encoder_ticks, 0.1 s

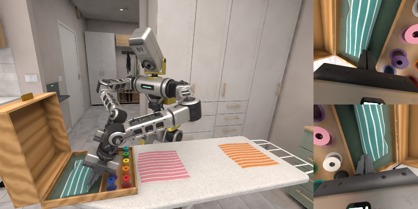R joints 92 -13 -112 65 70 -74 30, 520 96 903, 48 -14 -87, 71 -52 48, 2. L joints 84 42 -97 72 98 -51 -100, 606 210 906, 34 -34 -88, -71 52 -47, 2. Torso joints 422. Base. Camera 777 658 1310, -73 -63 -26, -66 75 2
3092,1897,772,2789,2846,1206,2384,2,3004,2526,943,2872,3158,1473,906,2,422,0,0,2048

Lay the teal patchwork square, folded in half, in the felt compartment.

3091,1895,774,2783,2852,1204,2376,16,3001,2526,944,2868,3163,1469,901,16,422,0,0,2048
